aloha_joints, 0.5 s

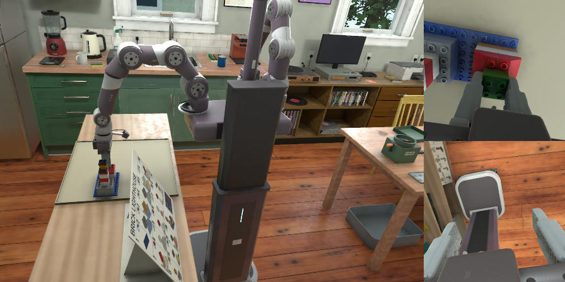R joints -4 -1 15 133 0 32 4, 303 -174 303, 0 0 -100, 0 -100 0, 94. L joints 92 37 42 82 1 19 -8, 45 567 90, 0 1 -100, 100 -9 0, 30. Torso joints 869. Base. Camera -1125 496 866, 82 -28 -50, -28 -96 8
[1.613, 0.641, 0.731, 1.436, 0.014, 0.327, -0.147, 0.32, -0.067, -0.017, 0.264, 2.330, 0.001, 0.566, 0.066, 1.00, 0.869, 0.000, 0.000, 0.000]

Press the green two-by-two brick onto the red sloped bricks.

[1.612, 0.624, 0.738, 1.453, 0.014, 0.320, -0.145, 0.47, -0.064, -0.019, 0.262, 2.330, 0.001, 0.569, 0.063, 1.00, 0.869, 0.000, 0.000, 0.000]
